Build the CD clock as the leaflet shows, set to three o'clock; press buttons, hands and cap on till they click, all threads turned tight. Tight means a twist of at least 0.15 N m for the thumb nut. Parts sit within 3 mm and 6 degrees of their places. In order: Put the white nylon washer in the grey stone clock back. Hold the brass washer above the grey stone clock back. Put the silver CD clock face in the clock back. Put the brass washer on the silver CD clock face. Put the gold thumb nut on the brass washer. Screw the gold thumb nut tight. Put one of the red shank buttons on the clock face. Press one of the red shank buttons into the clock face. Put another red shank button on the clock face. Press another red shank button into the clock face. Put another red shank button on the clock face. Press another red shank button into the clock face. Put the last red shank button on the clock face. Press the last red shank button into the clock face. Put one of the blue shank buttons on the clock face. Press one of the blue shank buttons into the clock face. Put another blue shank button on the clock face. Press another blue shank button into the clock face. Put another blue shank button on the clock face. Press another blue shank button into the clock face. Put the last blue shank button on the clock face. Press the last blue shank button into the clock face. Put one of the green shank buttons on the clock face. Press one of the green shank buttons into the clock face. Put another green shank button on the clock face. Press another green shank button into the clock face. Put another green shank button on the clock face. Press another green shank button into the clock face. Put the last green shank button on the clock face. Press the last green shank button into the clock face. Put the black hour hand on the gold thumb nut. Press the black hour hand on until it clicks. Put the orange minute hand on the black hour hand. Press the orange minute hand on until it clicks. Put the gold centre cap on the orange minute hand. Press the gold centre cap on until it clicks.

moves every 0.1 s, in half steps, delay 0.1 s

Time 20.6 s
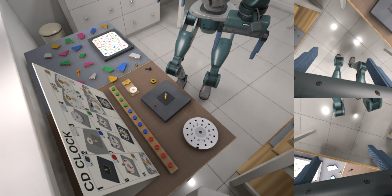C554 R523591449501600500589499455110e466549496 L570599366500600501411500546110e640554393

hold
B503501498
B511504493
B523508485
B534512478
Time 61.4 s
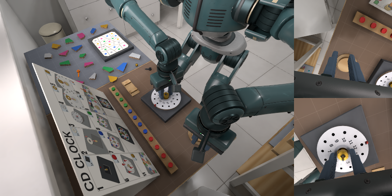C554 R512633348500600500425500434031e472563409 L533623293500600500429500570025e608572307

R500500500500384500500
R501500498498382499500
R500500500500382500500
R500500500500384500500
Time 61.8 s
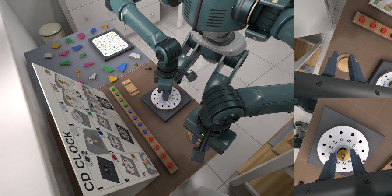C554 R512633348500600500502500400031e471566409 L533623293500600500429500570025e608572307

R500500500500382500500e501502498
R500500500500382500500
R500500500500382500500
R500500500501384498500
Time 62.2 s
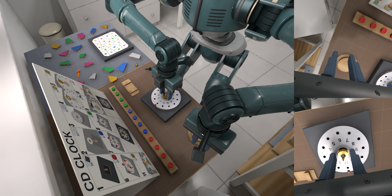C554 R512633348500600500578500437031e471567409 L533623293500600500429500570025e608572307

R500500500500410500500
R500500500500456500500
R500500500500488500484
hold
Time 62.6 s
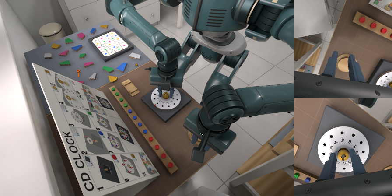C554 R512633348500600500599500484031e470569409 L533623293500600500429500570025e608572307

hold
R500500500
hold
hold
R500500500500524500490
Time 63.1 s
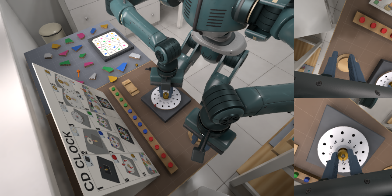C554 R512633348500600500599500484023e470569409 L533623293500600500429500570025e608572307

R500500500500568500500
R500500500502600501500
R500500500502608501500
R500500500500610500500
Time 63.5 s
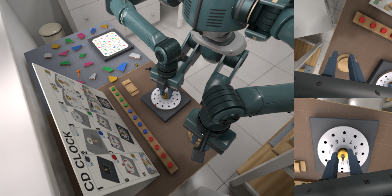C554 R512633348501600500571500429023e471568409 L533623293500600500429500570025e608572307

R500500500499612502500e505482498
R500500500502612501500
R500502500500612500500
R500502500500612500500
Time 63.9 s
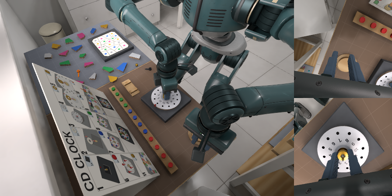C554 R512633348500600500496500400023e471565409 L533623293500600500429500570025e608572307

R500502500502610501500
R500502500502610501500
R500502500500612500500
R500502500500612500500e508480497
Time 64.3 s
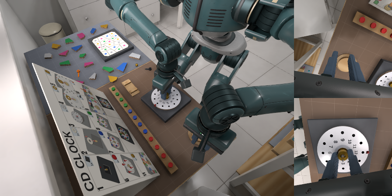C554 R512633348500600500424500435023e472563409 L533623293500600500429500570025e608572307

R500502500500610500500
R500502500500610500500
R500502500502610501500
R500502500502612501500
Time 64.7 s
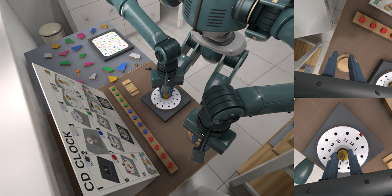C554 R512633348500600500401500512023e473559409 L533623293500600500429500570025e608572307

R500502500500612500500
R500502500499612502500
R499502502502610501500
R499502502502610501500e514476498
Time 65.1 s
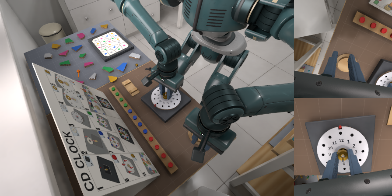C554 R512633348501600500441501581023e475556409 L533623293500600500429500570025e608572307

R499502502502612501500
R499502502502612501500
R499502502502610501500
R499502502502610501500
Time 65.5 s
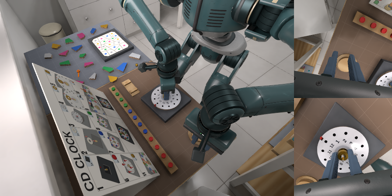C554 R512633348501600499519501598023e478551408 L533623293500600500429500570025e608572307

R499502502502612501500
R499502502502586501500
R499502502502544501500
hold
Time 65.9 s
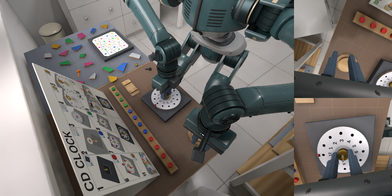C554 R512633348500600499571500570023e480547408 L533623293500600500429500570025e608572307

hold
R499502502502498501510
R499502502502498501508
hold
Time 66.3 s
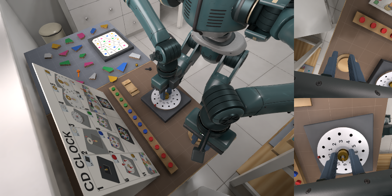C554 R512633348500600500572500570031e481547408 L533623293500600500429500570025e608572307

hold
R500498500500492500500
R500500500500450500500
R500500500501406498500
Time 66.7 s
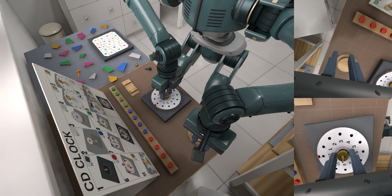C554 R512633348500600500560500580031e480548408 L533623293500600500429500570025e608572307

R500500500501386498500
R501500498500380500500
R500500500500380500500
R500500500500380500500
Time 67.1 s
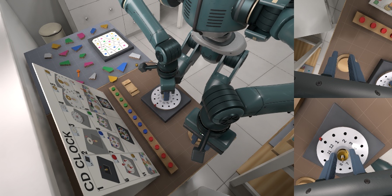C554 R512633348500600500478500598031e476554408 L533623293500600500429500570025e608572307

R500500500499380497500
R500500500499380497500
R498500499500380500500
R500500500500380500500
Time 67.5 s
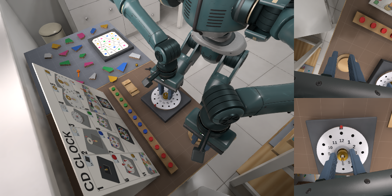C554 R512633348500600500411500545031e474559409 L533623293500600500429500570025e608572307

R503500499500380500500
R500500500498380499500e496510500
R500500500500380500500
R500500500500382500500
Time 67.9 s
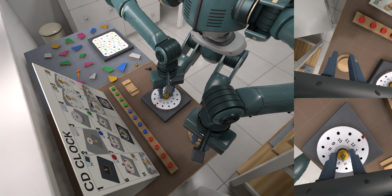C554 R512633348500600500409500459031e472561409 L533623293500600500429500570025e608572307

R500500500501380498500
R500500500501382498500
R500500500500380500500
R501500498498380499500
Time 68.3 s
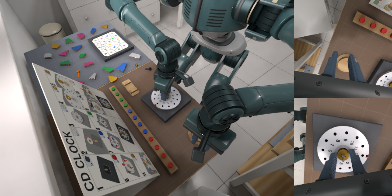C554 R512633348500600500474500403031e471565409 L533623293500600500429500570025e608572307

R500500500500382500500
R500500500500380500500
R500500500500380500500
R500500500500380500500
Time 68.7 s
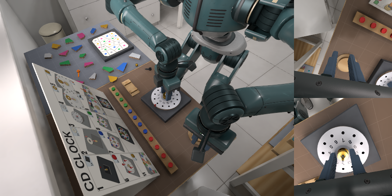C554 R512633348500600500558500419031e471568409 L533623293500600500429500570025e608572307

R500500500500380500500
R500500500500380500500
R500500500500382500500e501504498
R500500500500388500500
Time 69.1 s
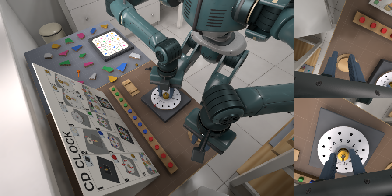C554 R512633348500600500600500494031e470570409 L533623293500600500429500570025e608572307

R500500500500430500500
R500500500500474500484
hold
hold
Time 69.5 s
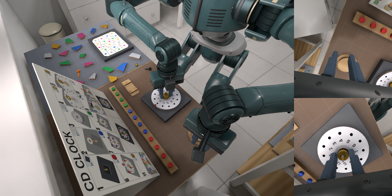C554 R512633348500600500597500525022e470570409 L533623293500600500429500570025e608572307

hold
R500500500500508500500
R500500500500548500500
R500502500500594500490
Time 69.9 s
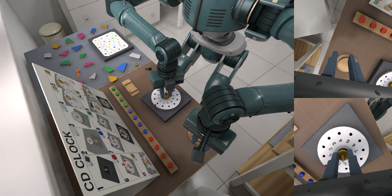C554 R512633348500600500599500511022e470570409 L533623293500600500429500570025e608572307

R500502500500616500500e503488499
R500502500500618500500
R500502500500618500500
R500502500500620500500
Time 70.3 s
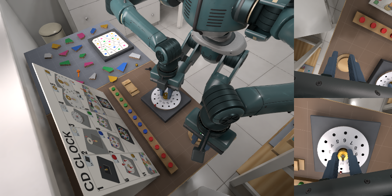C554 R512633348500600500573500431021e471568409 L533623293500600500429500570025e608572307

R500502500500620500500
R500502500500618500500e502488501
R500502500500618500500
R500502500500620500500
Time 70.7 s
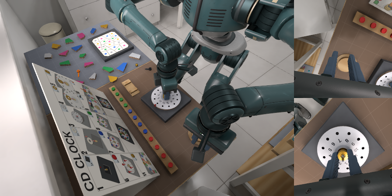C554 R512633348500600500493500400021e471565409 L533623293500600500429500570025e608572307

R500502500500620500500
R500502500500618500500e505484498
R500502500500618500500
R500502500500620500500
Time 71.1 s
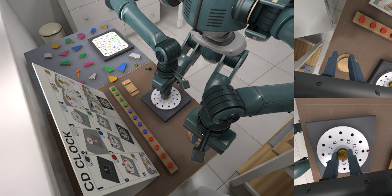C554 R512633348500600500418500442021e472562409 L533623293500600500429500570025e608572307

R500502500500620500500
R500502500500620500500
R500502500500620500500e510480498
R500502500502620501500
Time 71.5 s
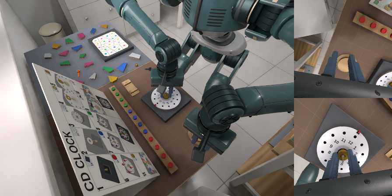C554 R512633348500600500404500527021e473559409 L533623293500600500429500570025e608572307

R500502500502620501500
R499502502500620500500
R499502502500618500500
R499502502502620501500
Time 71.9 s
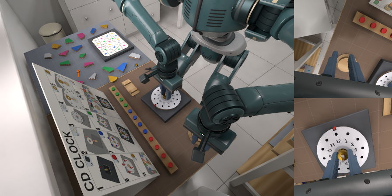C554 R512633348501600500460501591021e475555409 L533623293500600500429500570025e608572307

R499502502502620501500e517472497
R499502502502620501500
R499502502502618501500
R499502502502610501500
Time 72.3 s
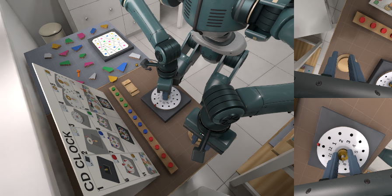C554 R512633348501600499545500589021e478550408 L533623293500600500429500570025e608572307

R499502502502570501500
R499502502502526501500
hold
hold
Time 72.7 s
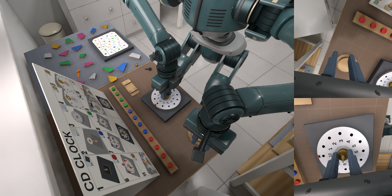C554 R512633348501600499571500571021e480548408 L533623293500600500429500570025e608572307

R499502502502500501510
hold
hold
hold
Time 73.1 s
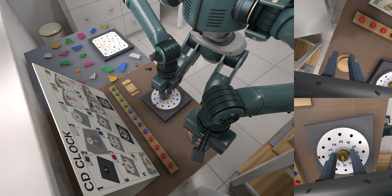C554 R512634348500600500571500570031e480548408 L533623293500600500429500570025e608572307

R500500500500492500500
R500500500500450500500
R500500500500406500500
R501500498500386500500
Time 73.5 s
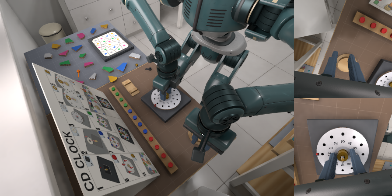C554 R512634348500600500542500591031e478550408 L533623293500600500429500570025e608572307

R501500498500380500500
R498498499500380500500
R498500499501380498500
R500500500501380498500
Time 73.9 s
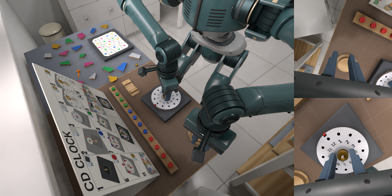C554 R512634348500600500457500590031e475555408 L533623293500600500429500570025e608572307

R500500500498380499500
R500500500498382499500
R500500500500380500500
R502500501500380500500
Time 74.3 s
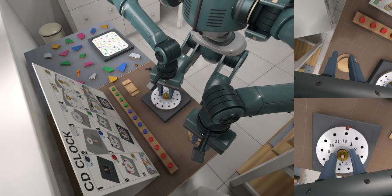C554 R512634348500600500403500523031e473560409 L533623293500600500429500570025e608572307

R500500500500380500500
R500500500501380498500
R499500497501380498500
R500500500500382500500e497508501
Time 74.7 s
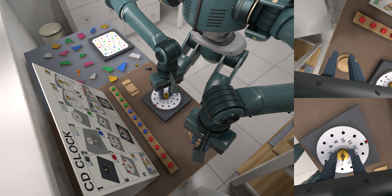C554 R512634348500600500421501439031e472564409 L533623293500600500429500570025e608572307

R500500500498382499500
R500500500498380499500
R500500500500380500500
R500500500500380500500
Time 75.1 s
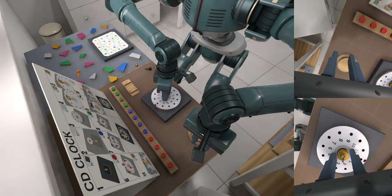C554 R512634348500600500497500400031e471566409 L533623293500600500429500570025e608572307

R500500500500380500500
R500502500500380500500
R502500501500380500500
R500500500500382500500
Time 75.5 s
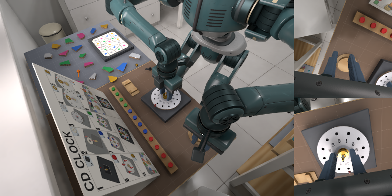C554 R512634348500600500575500434031e470569409 L533623293500600500429500570025e608572307

R500500500500380500500
R500500500500380500500
R500500500500388500500
R500500500500430500500
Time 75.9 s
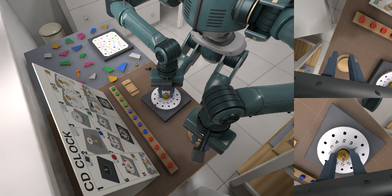C554 R512634348500600500599500514031e470571409 L533623293500600500429500570025e608572307

R500500500500474500484
hold
hold
hold
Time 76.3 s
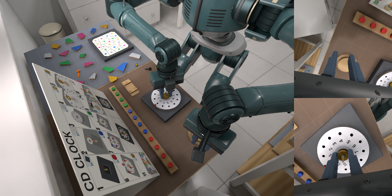C554 R512634348500600500597500526023e470571409 L533623293500600500429500570025e608572307

R500500500500508500500e503490497
R500500500500550500500
R500500500500594500490
R500500500500614500500
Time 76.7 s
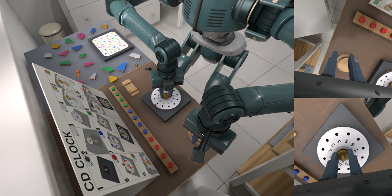C554 R512634348500600500600500490023e470569409 L533623293500600500429500570025e608572307

R500500500502618501500
R500500500502620501500
R500500500500620500500
R500500500499620502500
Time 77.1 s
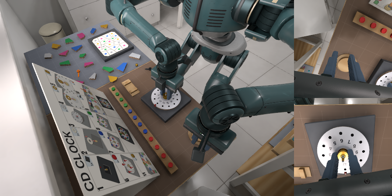C554 R512634348501600500556500417023e471568409 L533623293500600500429500570025e608572307

R500500500500618500500e506482496
R500500500500620500500
R500500500502620501500
R500500500502620501500
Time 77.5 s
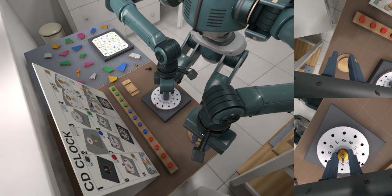C554 R512634348500600500471500404023e471565409 L533623293500600500429500570025e608572307

R500500500500620500500
R499500502500620500500
R499500502502618501500
R499502502502618501500
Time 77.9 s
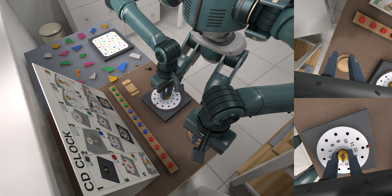C554 R512634348500600500408500462023e472563409 L533623293500600500429500570025e608572307

R499502502502620501500e507480499
R499502502502620501500
R499502502502620501500
R499502502502618501500
